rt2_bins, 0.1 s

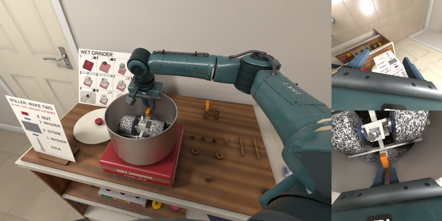R 551 -198 1035, 18 -15 -97, 64 77 0, 13. L 408 342 1216, 43 11 -90, 85 30 44, 96. Base. Camera 104 -38 1431, 67 -34 -66, -46 -89 0

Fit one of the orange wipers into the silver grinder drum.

0 128 128 128 128 128 128 254 128 128 128 128 128 128 33 128 128 128
